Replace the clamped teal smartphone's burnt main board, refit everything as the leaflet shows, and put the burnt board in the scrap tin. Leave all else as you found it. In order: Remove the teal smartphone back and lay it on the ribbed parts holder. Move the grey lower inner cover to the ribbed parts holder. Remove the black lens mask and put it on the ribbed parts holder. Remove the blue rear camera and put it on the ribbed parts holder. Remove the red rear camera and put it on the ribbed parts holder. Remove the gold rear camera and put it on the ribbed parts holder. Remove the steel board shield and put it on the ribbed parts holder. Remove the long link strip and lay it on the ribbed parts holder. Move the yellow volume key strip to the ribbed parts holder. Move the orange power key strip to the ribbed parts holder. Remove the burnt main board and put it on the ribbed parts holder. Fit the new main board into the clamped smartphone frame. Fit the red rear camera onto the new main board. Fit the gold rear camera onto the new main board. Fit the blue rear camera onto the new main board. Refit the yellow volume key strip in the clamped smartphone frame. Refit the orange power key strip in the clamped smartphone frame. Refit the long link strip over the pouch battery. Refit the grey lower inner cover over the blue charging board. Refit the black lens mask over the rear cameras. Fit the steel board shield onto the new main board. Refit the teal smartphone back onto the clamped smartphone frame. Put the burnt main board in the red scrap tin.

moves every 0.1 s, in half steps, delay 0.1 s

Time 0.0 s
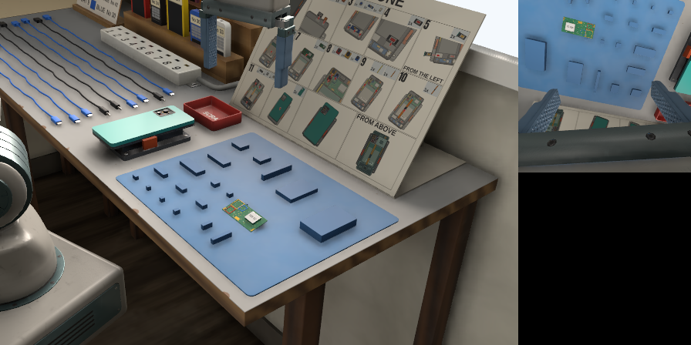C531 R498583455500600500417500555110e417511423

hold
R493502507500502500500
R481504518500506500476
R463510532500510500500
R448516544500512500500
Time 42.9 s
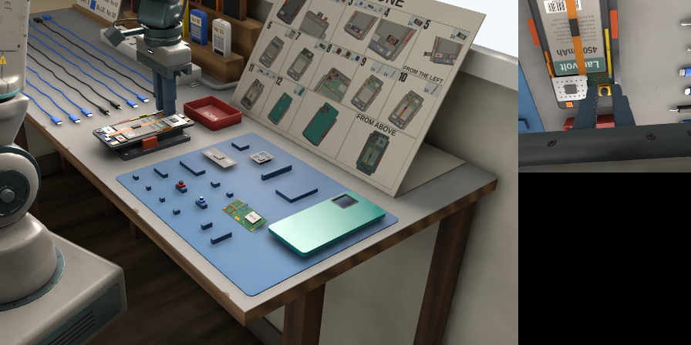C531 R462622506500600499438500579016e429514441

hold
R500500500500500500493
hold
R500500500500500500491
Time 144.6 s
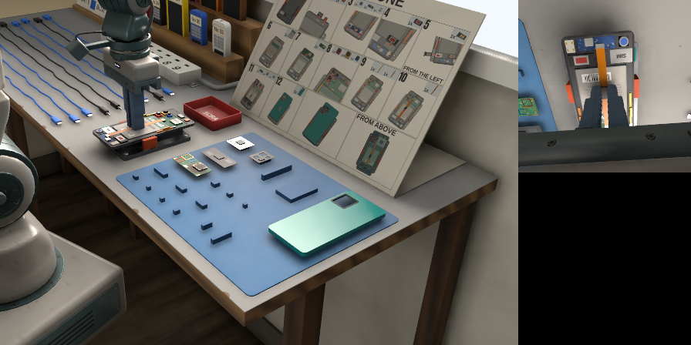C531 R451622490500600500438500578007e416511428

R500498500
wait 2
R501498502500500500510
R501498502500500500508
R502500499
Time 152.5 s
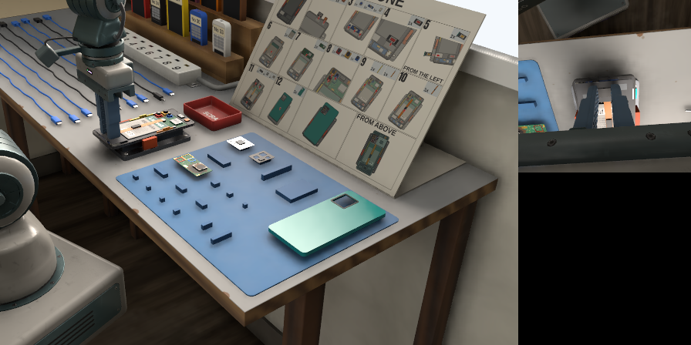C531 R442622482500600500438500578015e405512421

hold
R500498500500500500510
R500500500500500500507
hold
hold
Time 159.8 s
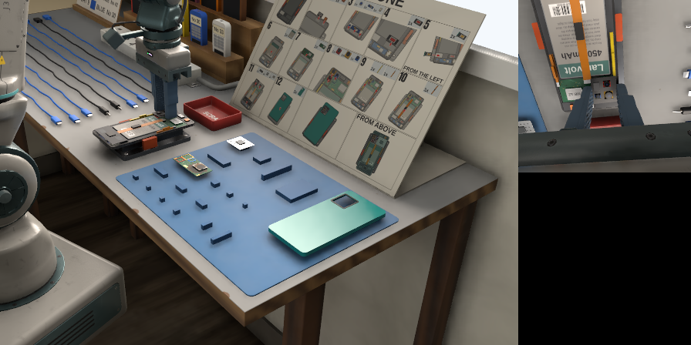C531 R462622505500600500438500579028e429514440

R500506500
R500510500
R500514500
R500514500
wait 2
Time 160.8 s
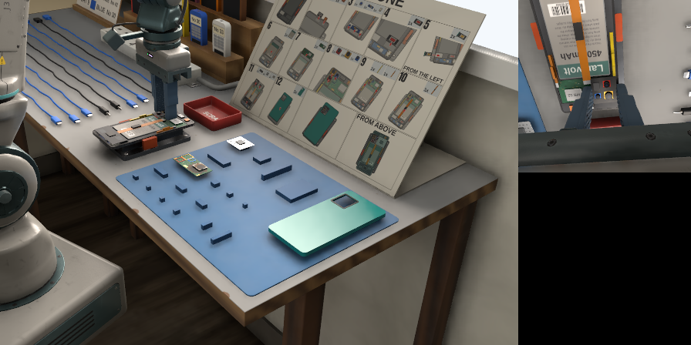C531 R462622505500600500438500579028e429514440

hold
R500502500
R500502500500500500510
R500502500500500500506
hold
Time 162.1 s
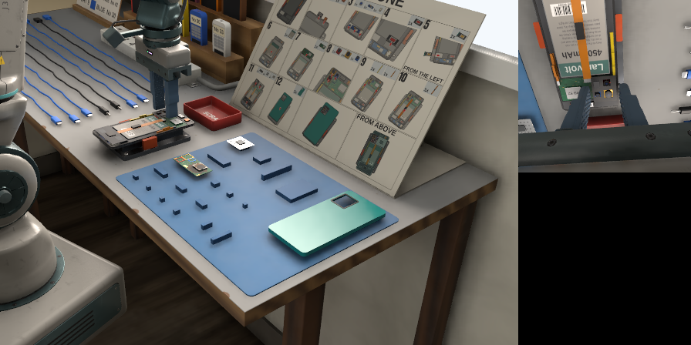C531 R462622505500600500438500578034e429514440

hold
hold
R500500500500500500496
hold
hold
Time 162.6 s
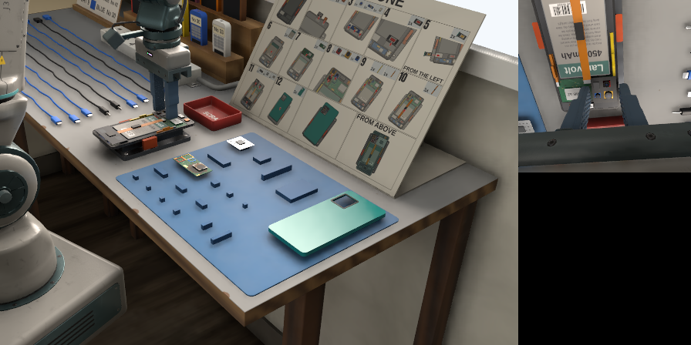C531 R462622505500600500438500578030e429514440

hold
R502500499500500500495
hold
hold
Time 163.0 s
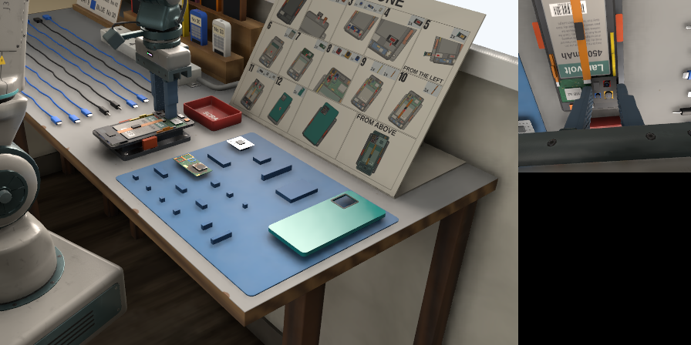C531 R462622505500600500438500578028e429514440

hold
R500502500500500500495
R500506500
R500512500
R500516500
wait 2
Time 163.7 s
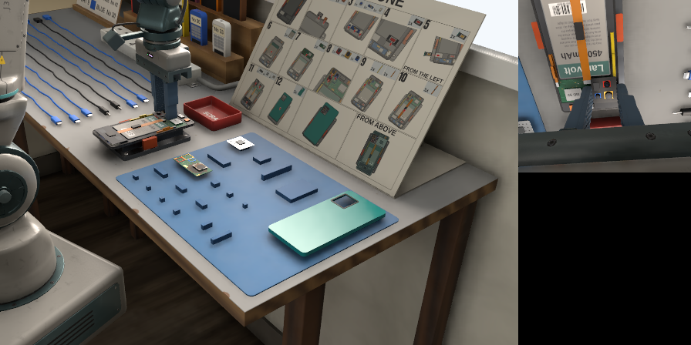C531 R462623505500600500438500578028e429514440

hold
R500506500
R500500500
R500498500
hold
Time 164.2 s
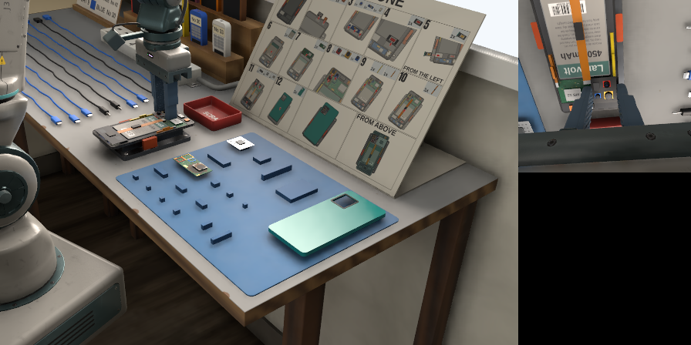C531 R462623505500600500438500578028e429514440

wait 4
R500496500
hold
hold
R500498500500500500510
R500498500500500500506
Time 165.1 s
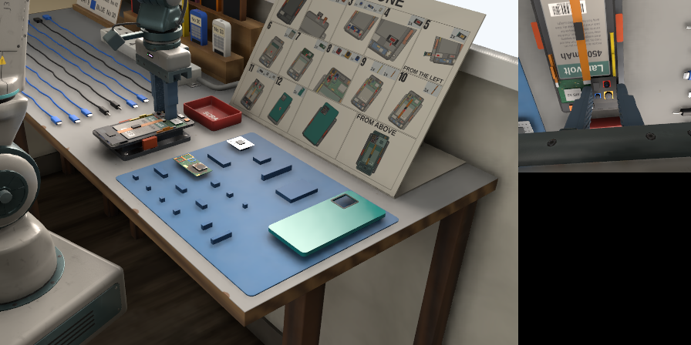C531 R462622505500600500438500578029e429514440

hold
hold
R500496500
R500484500
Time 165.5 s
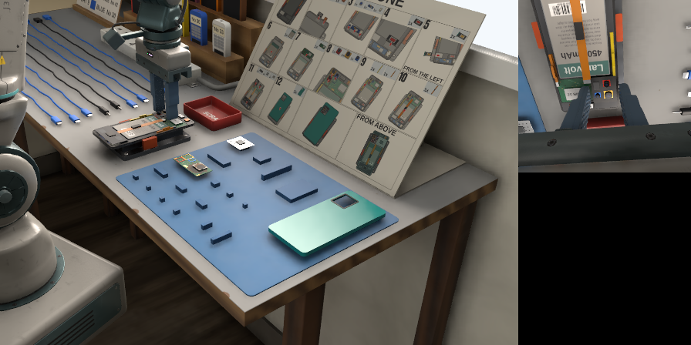C531 R462622505500600500438500578034e429514440

R521476488
R559474470
R590482455498500501486
R598490449
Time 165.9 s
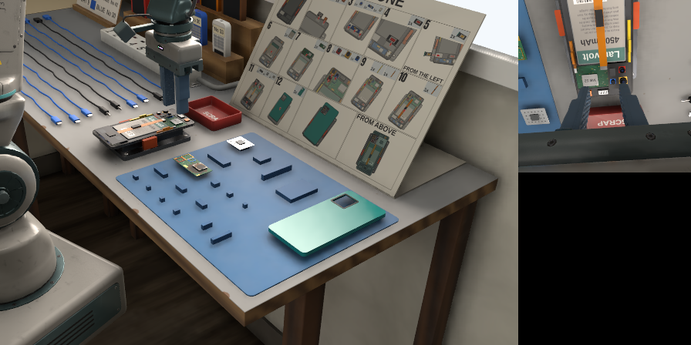C531 R470618501500600500438500578034e429513438

R598506449e538506496
R599520451e549510498
R587530457
R563530468
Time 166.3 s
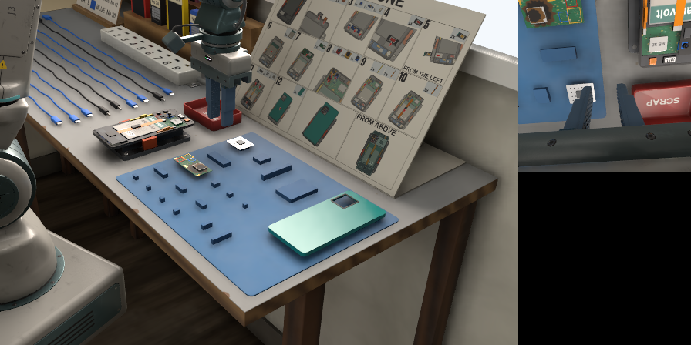C531 R490620491499600500438500578020e436515437

R536522481
R516510492
hold
hold
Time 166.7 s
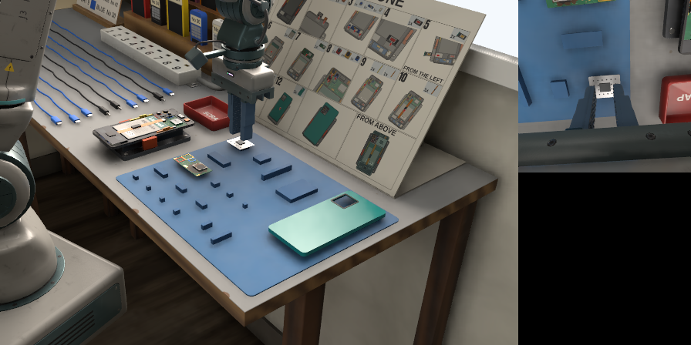C531 R497623487499600500438500578020e442517438

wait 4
R500502500
hold
hold
hold
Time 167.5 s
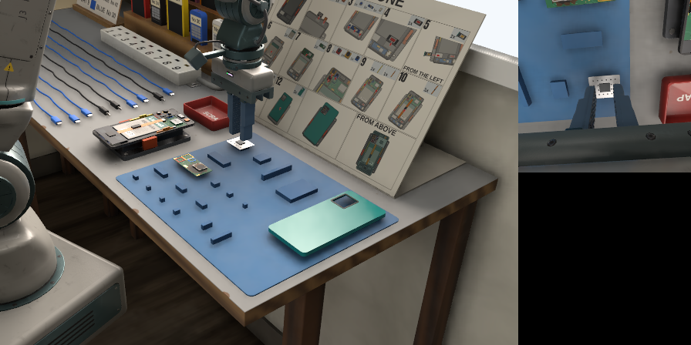C531 R497623488500600500438500578020e442517438

R498510501
R498518501502500499500
R500518500
R500510500
R500506500
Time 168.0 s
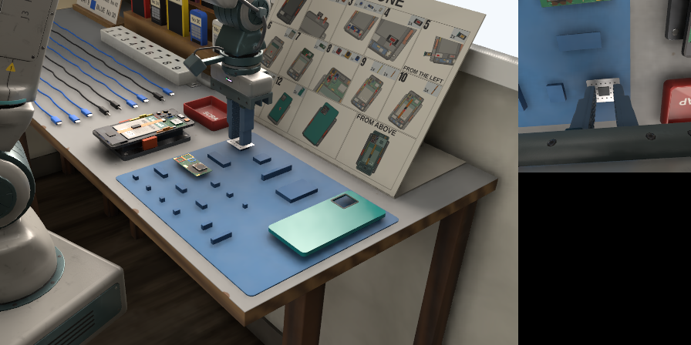C531 R496626488500600500438500578020e443517439

R500502500
hold
R500500500500500500494
R500500500
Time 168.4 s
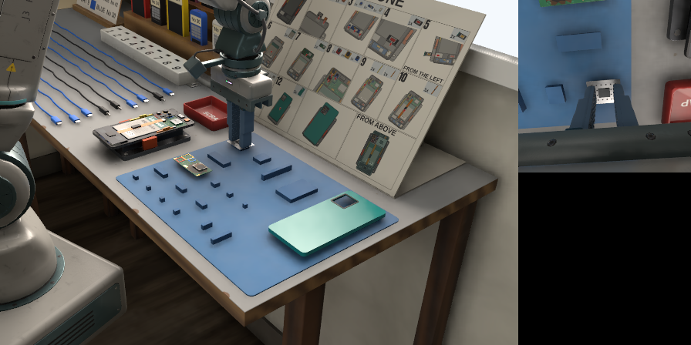C531 R496627488500600500438500578020e443517439

hold
hold
R500500500500500500486
hold
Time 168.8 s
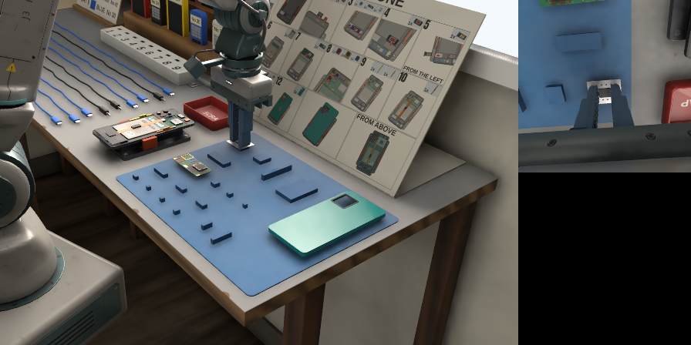C531 R496627488500600500438500578013e443517439

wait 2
R500496500
R500492500
R500484500
R496476501
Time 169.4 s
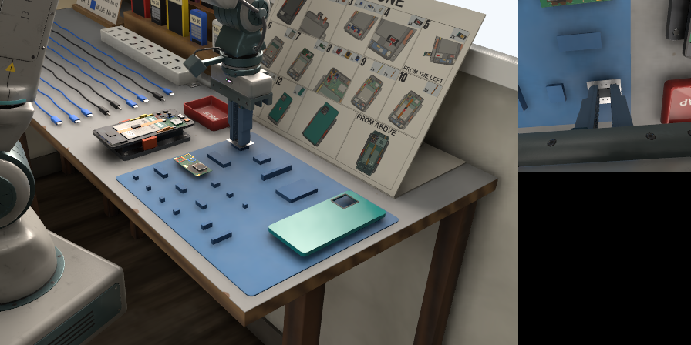C531 R496626488500600500438500578013e443517439

R466462510
R435454521
R415462528
R415482528
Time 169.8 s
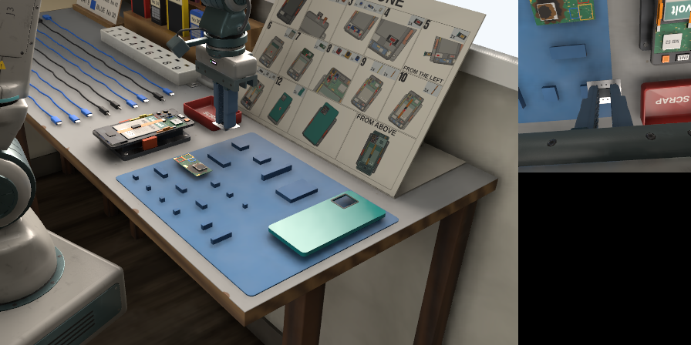C531 R488618490501600500438500578013e436515437

R415498528
R419506527
R435508521
R457508514
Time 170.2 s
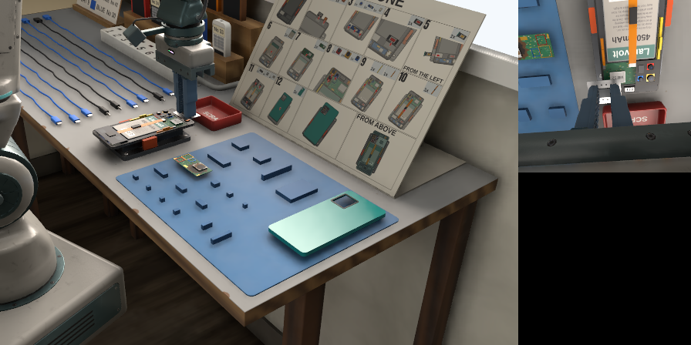C531 R471618496501600500438500578013e428513435

R478506507
hold
R500500500
hold
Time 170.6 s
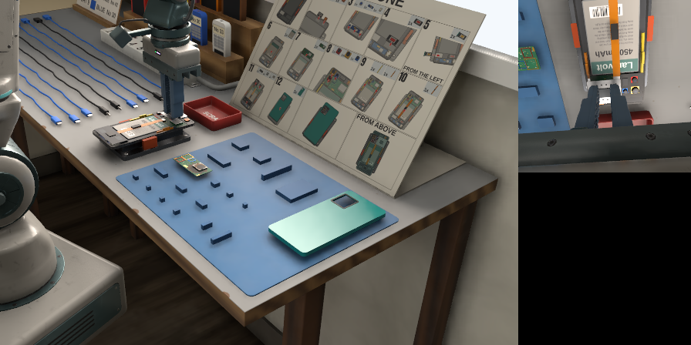C531 R467619497500600500438500578013e426513435

hold
R500506500
R500512500500502500500
R500514500
R502512499
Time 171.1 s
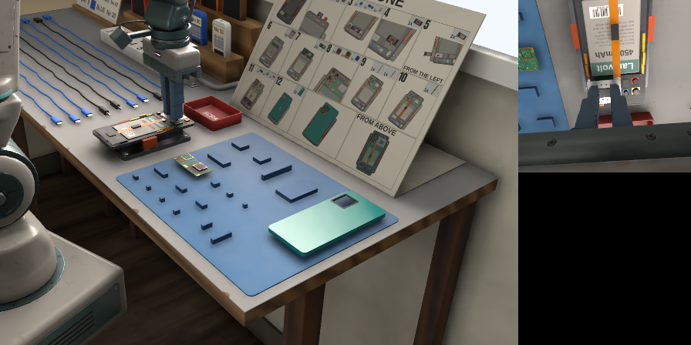C531 R467620497500600500438500578013e427513435

R500510500
R500510500
R500512500
R500518500
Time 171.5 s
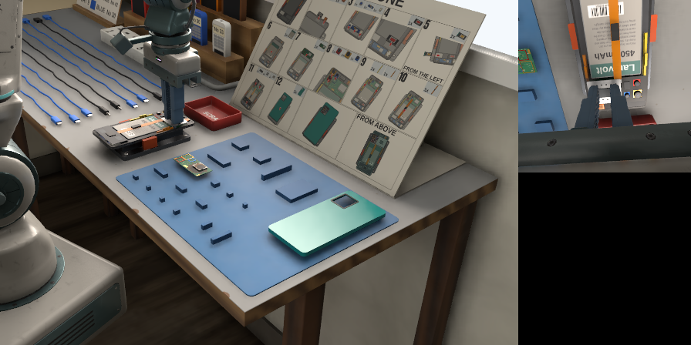C531 R467621497500600500438500579013e428513436

hold
hold
hold
R500508500
R500500500
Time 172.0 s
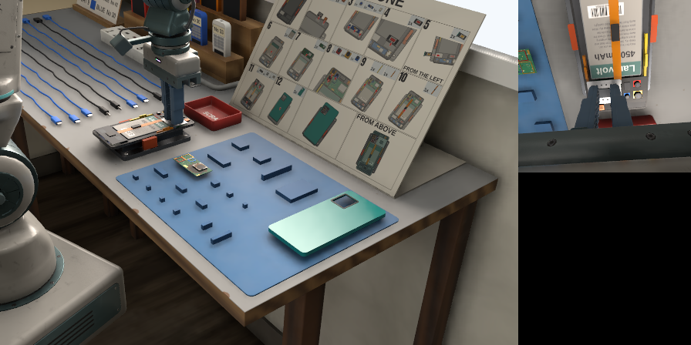C531 R467622497500600500438500579013e428513436

R500498500
hold
hold
R500500500500500500510
R500498500500500500507
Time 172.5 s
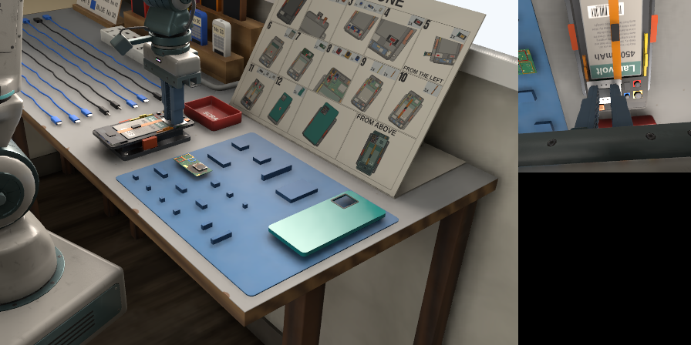C531 R467622497500600500438500579013e428513436

R500490500
R502480499
R512480485
R528486470500500500540
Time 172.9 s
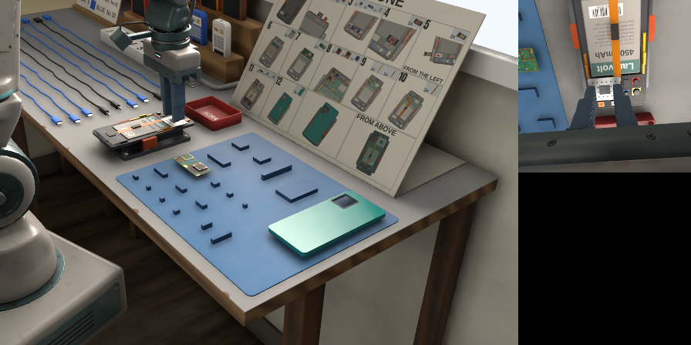C531 R467619497500600500438500579020e427513435

R548492449500500500540
R561494433500500500540
R569496423500500500536
R571498419
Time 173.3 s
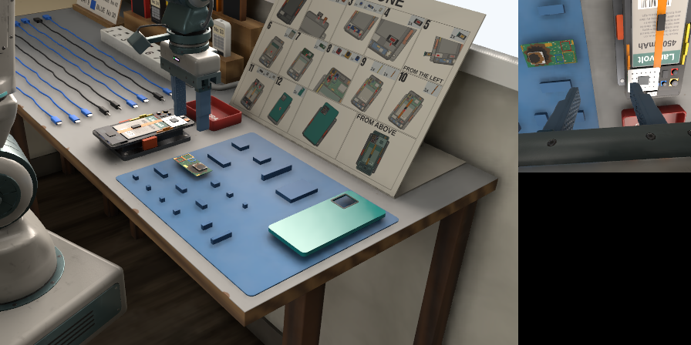C531 R477617486500600500438500579060e425512432

R572500421
R572500421
R572500421497500499500
R574500420
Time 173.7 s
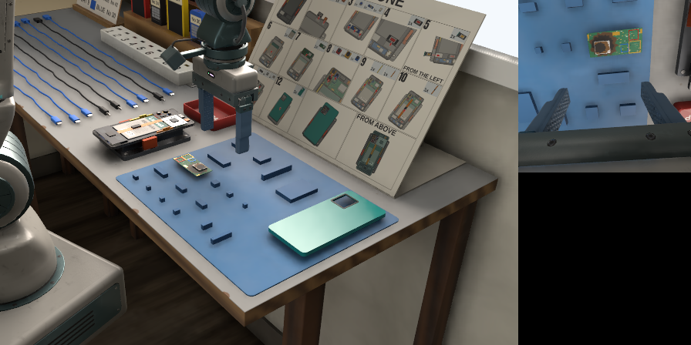C531 R492617469500600501438499579086e428512430

R574500420
R572500421
R571500422
R572500421
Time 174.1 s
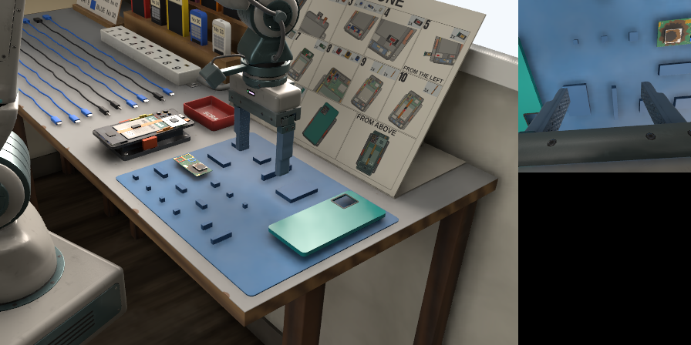C531 R507617453500600500438500579086e434513429

R571502419
R571506422e551514483
R565518431499498498500
R556530439
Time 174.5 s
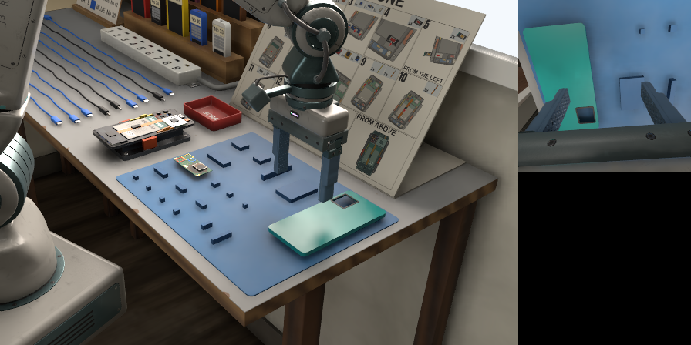C531 R521618437500600500438500578086e444516427

R539528457
R524520475
R511510488
hold
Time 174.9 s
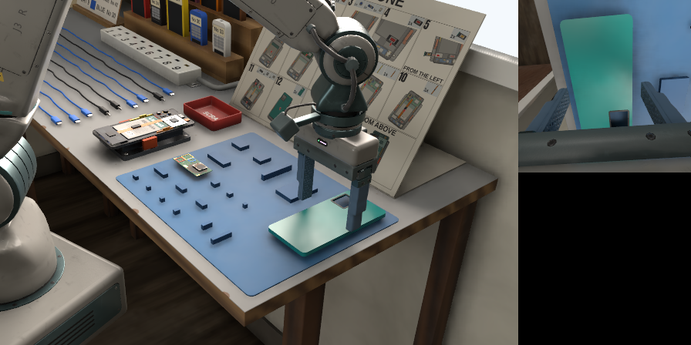C531 R529623429500600500437500578086e453519425

hold
hold
R499508498
R499516498
R499518498
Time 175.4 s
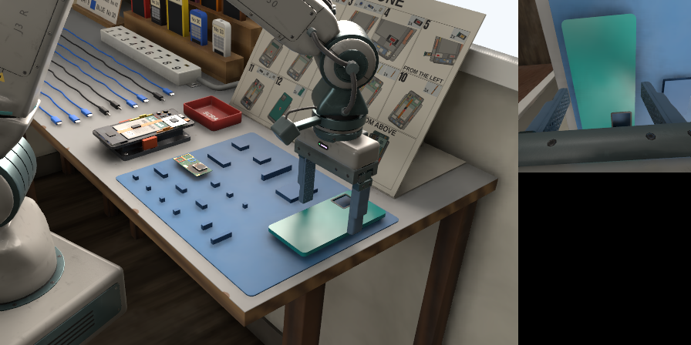C531 R529624429500600499437501578086e453520425

R498512501
hold
hold
R500500500503500501491
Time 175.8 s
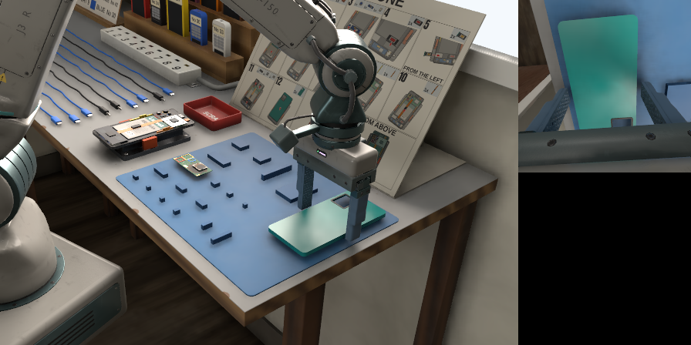C531 R528627429500600499437501578086e455520425

hold
R502500499500500500500
hold
R500500500
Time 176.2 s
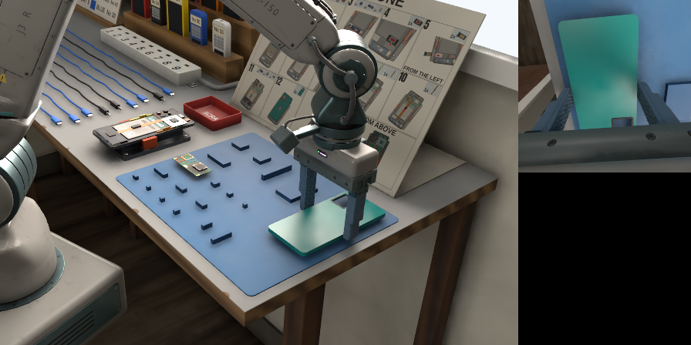C531 R529627429500600500437500578077e455520425

hold
R500500500500500500460
R500500500500500500460
R500500500500500500460
R500500500500500500490
R500500500500500500490
R500500500500500500490
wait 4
R500496500
R500492500
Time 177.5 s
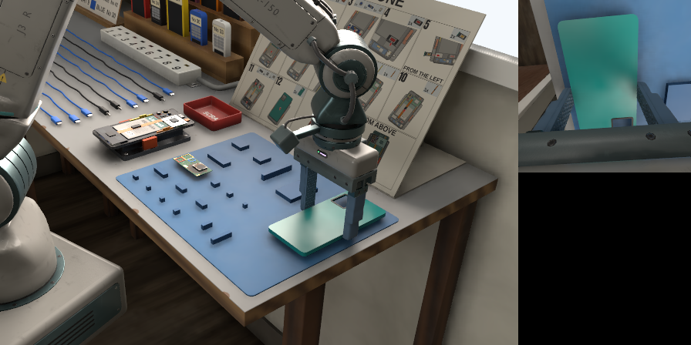C531 R529627429500600500437500578075e455520425

R500490500
R500490500
R500488500
R497484502
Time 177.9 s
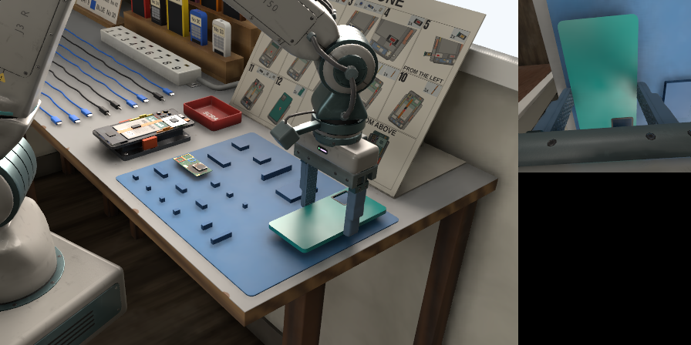C531 R529625429500600500437500578075e454520425

R483476514
R467468529
R446466548
R428472562
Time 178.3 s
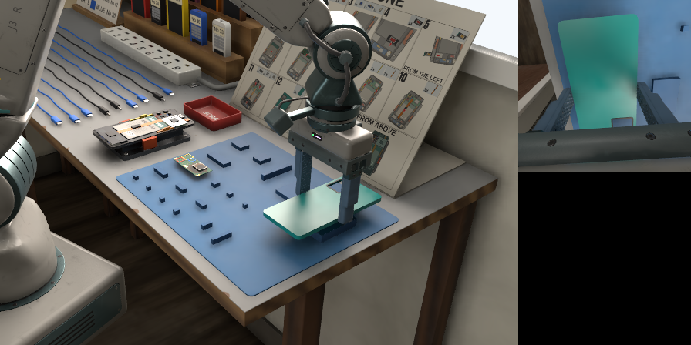C531 R525620431500600500437500578075e449518425

R417484570
R414494574
R414498574
R413500575
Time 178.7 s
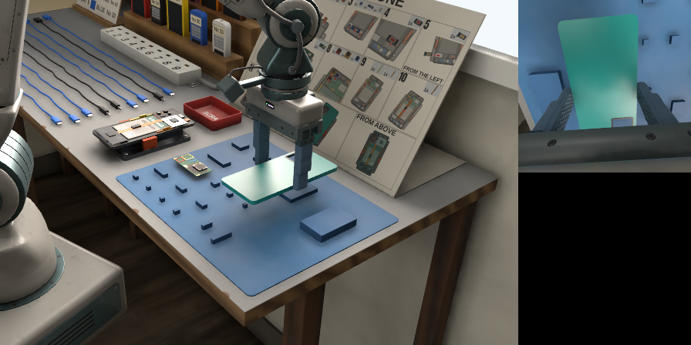C531 R510617445501600500438501578075e435514427

R412500573
R413500575
R414500574
R414500574
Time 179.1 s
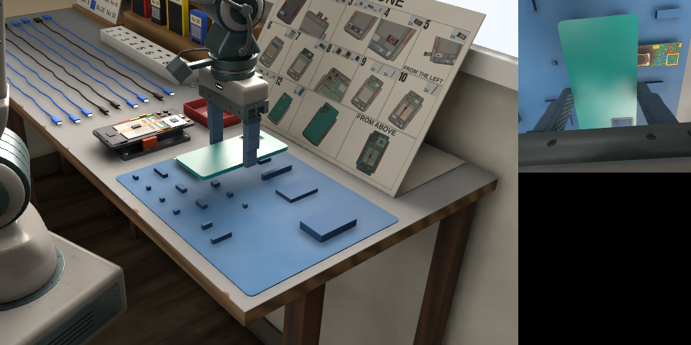C531 R492616460501600500438501578075e424512427

R414500574
R413500575
R413500575
R416502572
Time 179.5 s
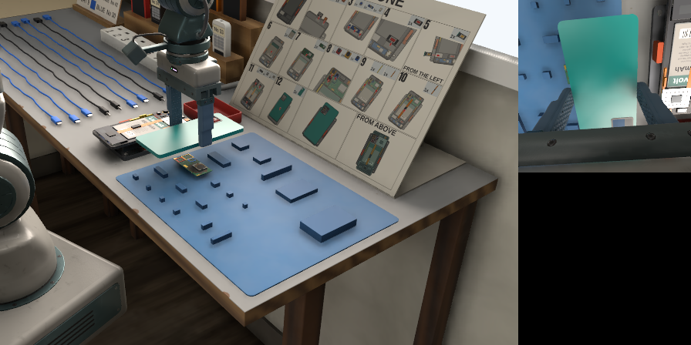C531 R474617475501600499438501578075e417511426

R423506565
R436510555
R454510540
R472508526
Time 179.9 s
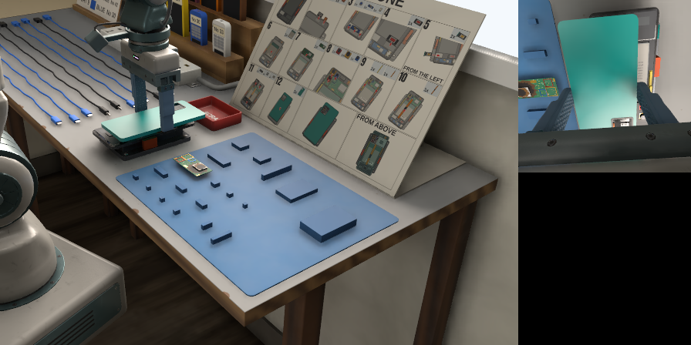C531 R458618489501600499438501578075e416511428

R486504512
hold
hold
hold
